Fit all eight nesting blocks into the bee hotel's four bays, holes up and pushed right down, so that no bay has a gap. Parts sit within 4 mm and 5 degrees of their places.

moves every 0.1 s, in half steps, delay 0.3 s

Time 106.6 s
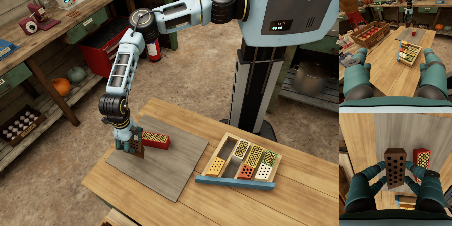C549 R446667360499600500548501588035t519475630i519526631m481526631r481475631e469589430 L624619325407536497501512599112t519566631i519434631m481434631r481566631e693627396

R634500474499572498500
R633498473501570497500
R633498473501570497500
R632498471499568498500e515508443
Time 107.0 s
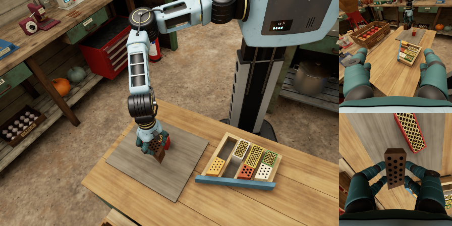C549 R468666356499600500581501559035t519475630i519526631m481526631r481475631e469589430 L624619324407536497501512599112t519566631i519434631m481434631r481566631e693627396

R632500469499568498500e520508435
R630498470499568498500
R629498468499570498500
R629498468500570500500
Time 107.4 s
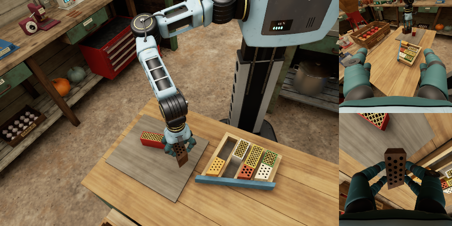C549 R492666351499600500598501520035t519475630i519526631m481526631r481475631e471591422 L624619324407536496501512599112t519566631i519434631m481434631r481566631e693627396

R626500467499570498500
R613502470499566498500
R593506475499560498500
R569512484499542498500
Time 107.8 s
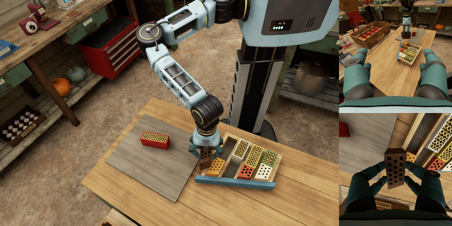C549 R515666345499600500597501478035t519475630i519526631m481526631r481475631e476593409 L624619324407536496501512599112t519566631i519434631m481434631r481566631e693627396

R548518490
R526518494
R510514498
R501508502
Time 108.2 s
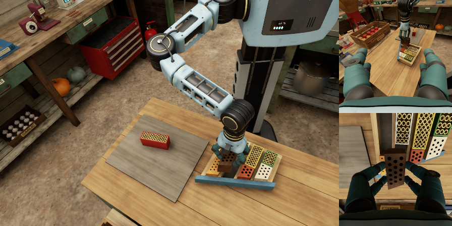C549 R531667340499600501585501447035t519475630i519526631m481526631r481475631e484597397 L624619324407536496501512599112t519566631i519434631m481434631r481566631e693627396

R499504503
hold
hold
hold
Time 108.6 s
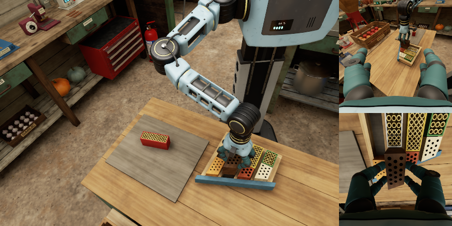C549 R536671339500600500581500442035t519475630i519526631m481526631r481475631e486599395 L624619324407536496501512599112t519566631i519434631m481434631r481566631e693627396

hold
hold
R499498503
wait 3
R499504503
R496512501e501498497
R496520501
R498522501
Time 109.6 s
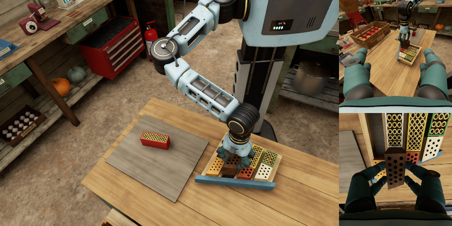C549 R535671339500600500582500442035t519475630i519526631m481526631r481475631e486599396 L624619324407536496501512599112t519566631i519434631m481434631r481566631e693627396

R502522506
R503522507
R503524507
R501526504
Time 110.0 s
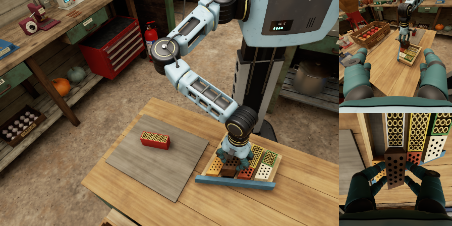C549 R535674339500600500581500442035t519475630i519526631m481526631r481475631e487599395 L624619324407536496501512599112t519566631i519434631m481434631r481566631e693627396

R501530502
R498532501
R498524501
hold
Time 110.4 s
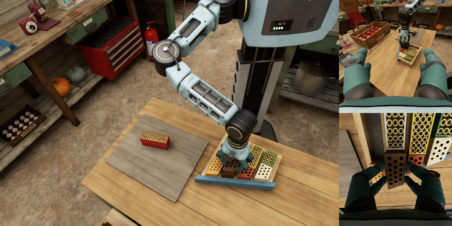C549 R535679340500600500582500442035t519475630i519526631m481526631r481475631e487601395 L624619325407536496501512599112t519566631i519434631m481434631r481566631e693627396

hold
hold
Rt500507498i500488496m500489497r500510497
Rt500502499i500496499m500496499r500503499
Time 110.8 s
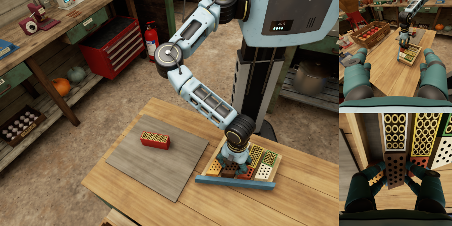C549 R535683339500600500582500442035t519475630i519526631m481526631r481475631e488603395 L624619324407536496501512599112t519566631i519434631m481434631r481566631e693627396

R499500503t500499500i500501500m500501500r500499500
Rt500497500i500503500m500503500r500497500
Rt500497500i500503500m500503500r500497500
R501498502
Ri500502500m500502500r500498500
Rt500499500
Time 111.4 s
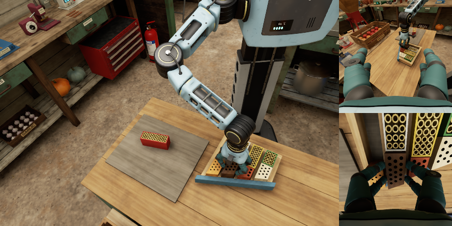C549 R535684339500600500582500442039t519472630i519528631m481528631r481473631e488603395 L624619324407536497501512599112t519566631i519434631m481434631r481566631e693627396

hold
Rr500499500
Rt500499501
hold
Rt500505500i500494500m500494500r500506500
R501496502t500512500i500488500m500488500r500511500
Rt500512500m500488500r500511500
R499494503t500503500i500498500m500498500r500502500
Rt500504498i500493498m500493498r500507498
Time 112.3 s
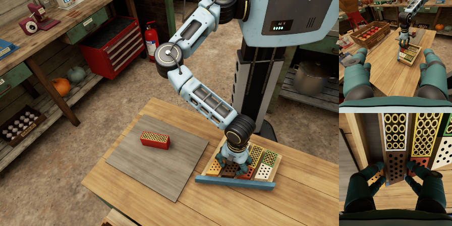C549 R535683339500600500582500442043t519470631i519529631m481530631r481471631e488603395 L624619324407536496501512599112t519566631i519434631m481434631r481566631e693627396

Rt500504500i500496500m500496500r500504500
R501500502t500504500
Rt500500501i500500501m500500501r500500501
R501502502t500503499i500494498m500494498r500505499
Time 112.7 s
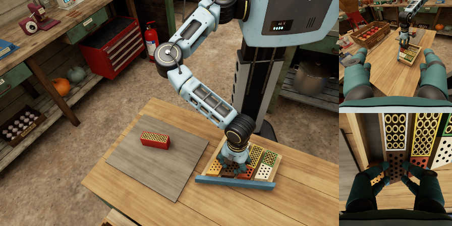C549 R535683339500600500582500442025t519480631i519521631m481521631r481479631e488602395 L624619324407536497501512599112t519566631i519434631m481434631r481566631e693627396

R501504502t500499500i500500501m500499500r500499500
R501506502t500504499i500494498m500494498r500506498
R501506502t500507497i500490496m500490496r500510496
R499504503t500510497i500485494m500486495r500515495
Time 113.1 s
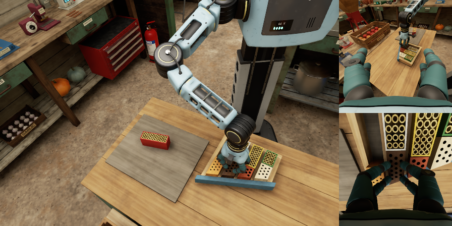C549 R535683339500600500582500442018t519483631i519517631m481517631r481483631e488603395 L624619324407536496501512599112t519566631i519434631m481434631r481566631e693627396

R499504503t500497502i500504502m500505502r500497502
Rt500494503
Rt500492503m500509503r500491503
Rt500493502i500507502m500507502r500493502
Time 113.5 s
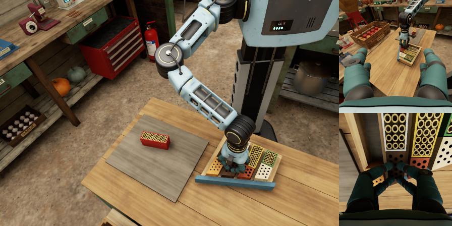C549 R535684339500600500582500442001t519490628i519507627m481507627r481492628e489603395 L624619325407536496501512599112t519566631i519434631m481434631r481566631e693627396

R499504503t500494502m500505502r500494502
R499502503t500488502i500511502m500511502r500489502
R499488503t500475500i500525500m500525500r500475500
R493472505500498500500t500466499i500533499m500534499r500466499
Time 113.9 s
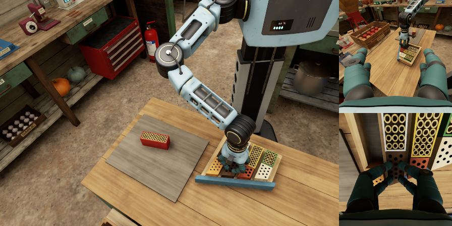C549 R535684339500600500582500442010t519486630i519513630m481514630r481487630e489603395 L624619325407536496501512599112t519566631i519434631m481434631r481566631e693627396

R481452512502492499500t500480499i500526498m500526498r500477499
R462444525506480498500t500496499i500509499m500509499r500492499
R438454539511460496500t500505500i500498500m500498500r500502500
R418472549515440494500m500494501
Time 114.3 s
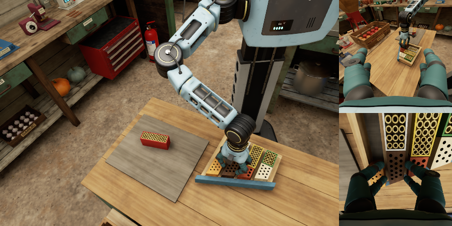C549 R535682339500600500582500442052t519464631i519532632m481533632r481467631e488602395 L624619324407536497501511599112t519566631i519434631m481434631r481566631e693627396

R404486556519430495500r500503501
R394494560519426495500r500502500
R391496561521424498500
R390496564522422500500i500499500
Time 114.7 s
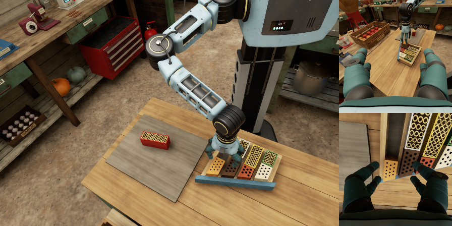C549 R527674344501600504590501456067t519459631i519542631m481543631r481458631e481598402 L624619325407536497501512599112t519566631i519434631m481434631r481566631e693627396

R391496561520422503500
R393496560521424505500e483484539
R394496558521424509500e485484538
R394496558520424512500e485484540
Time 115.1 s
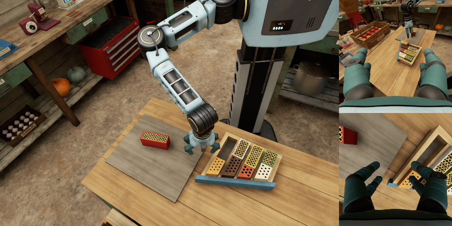C549 R506673355498598517600501507063t519460631i519540631m481539631r481461631e475595412 L624619324407536497501512599112t519566631i519434631m481434631r481566631e693627396

R396496557518424513500
R396498557516424515500
R399498556515424516500
R405500554513424518500
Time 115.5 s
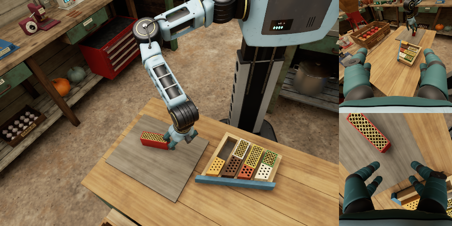C549 R487672366484596525586501551063t519460631i519539631m481539631r481461631e472592419 L624619324407536497501512599112t519566631i519434631m481434631r481566631e693627396

R420506548511432517500
R436516540508444514500
R456526525504466509500
R476532516
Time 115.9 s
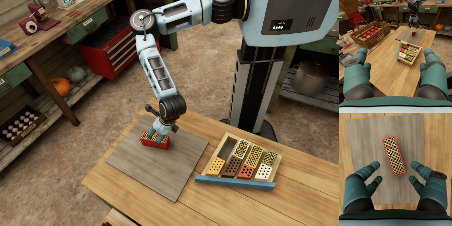C549 R470672374467592522558501581063t519460631i519539631m481539631r481461631e469589430 L624619325407536497501512599112t519566631i519434631m481434631r481566631e693627396

R488524507
R497512503
hold
hold
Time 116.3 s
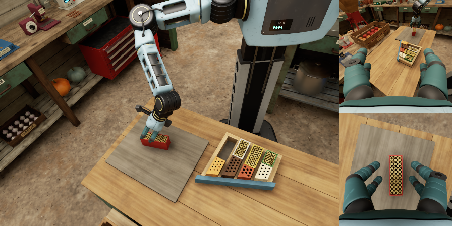C549 R458676380455588514530500595063t519460631i519539631m481539631r481461631e468589436 L624619325407536496501512599112t519566631i519434631m481434631r481566631e693627396

hold
hold
R503514501
R503528503
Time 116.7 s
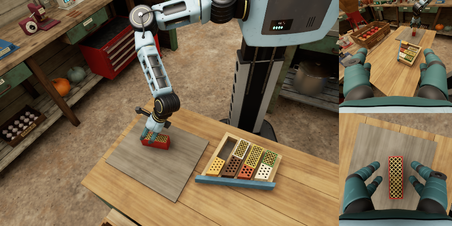C549 R458678380454588514530500595063t519460631i519539631m481539631r481461631e468589436 L624619325407536496501512599112t519566631i519434631m481434631r481566631e693627396

R503534503
R501530504
R501518502
hold
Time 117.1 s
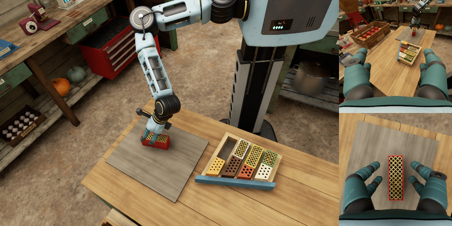C549 R458681380454588514530500595063t519460631i519539631m481539631r481461631e469590435 L624619325407536496501512599112t519566631i519434631m481434631r481566631e693627396

hold
hold
R501500502t500506500i500494500m500494500r500506500
R501502502500498500500t500512500i500488500m500488500r500512500
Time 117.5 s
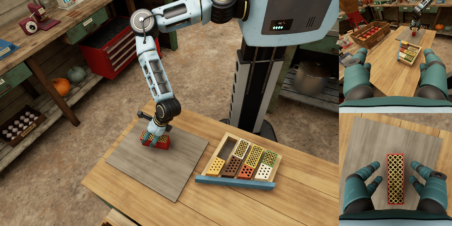C549 R458684380454588514530500595063t519460631i519539631m481539631r481461631e469591433 L624619325407536496501512599112t519566631i519434631m481434631r481566631e693627396

Rt500512500i500488500m500488500r500512500
Rt500512500i500488500m500488500r500512500
Rt500511500i500488500m500488500r500511500
Rt500502500i500496499m500495499r500504499
Rt500503499i500493498m500490497r500509498
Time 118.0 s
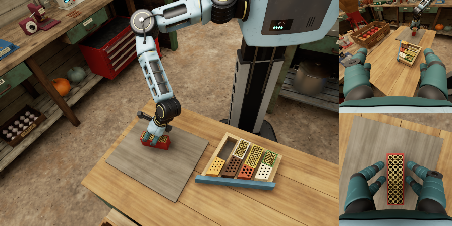C549 R458685380454588514529500596042t519471631i519529631m481529631r481471631e469591433 L624619324407536496501512599112t519566631i519434631m481434631r481566631e693627396

Rt500505497i500489496m500484494r500515495
Rt500507497i500489496r500516495
Rr500516495
R503498501t500502500
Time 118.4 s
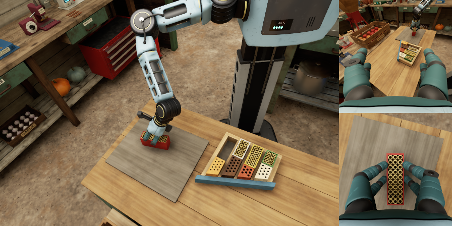C549 R458685380454588514529500596027t519478630i519521630m481525631r481473631e469591433 L624619325407536496501512599112t519566631i519434631m481434631r481566631e693627396

Ri500499500
hold
hold
hold
hold
R503498501
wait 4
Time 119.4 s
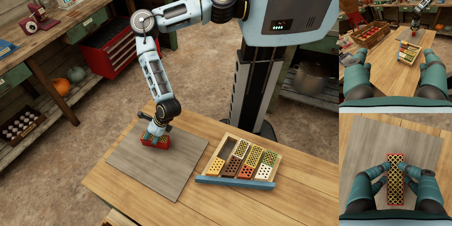C549 R458685380454588514529500596012t519484629i519512627m481525631r481474631e469591432 L624619325407536496501512599112t519566631i519434631m481434631r481566631e693627396

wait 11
R501482502
R503462501
R503430501
R510410498500498500500
R531406486500484500500
R560418473502468499500
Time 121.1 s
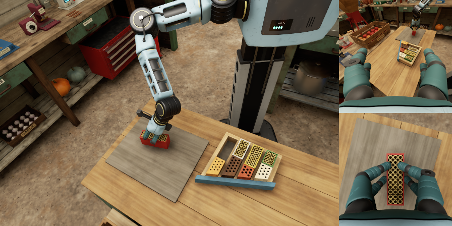C549 R458681380454588514529500596012t519484629i519512627m481525631r481474631e469590434 L624619324407536497501512599112t519566631i519434631m481434631r481566631e693627396

R589448457503452501500
R607474450501444502500
R617492449500438500500
R621498452500438500500
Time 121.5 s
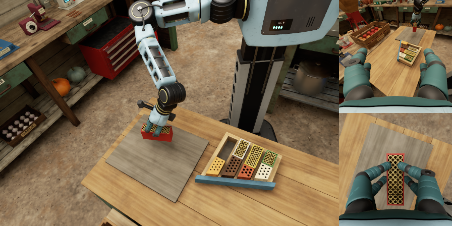C549 R464666377453588508517500598012t519484629i519512627m481525631r481474631e468587439 L624619325407536497501512599112t519566631i519434631m481434631r481566631e693627396

R623500457499438498500
R625498463499440498500e511514438
R625498469499440498500e515512434
R627498473500440500500
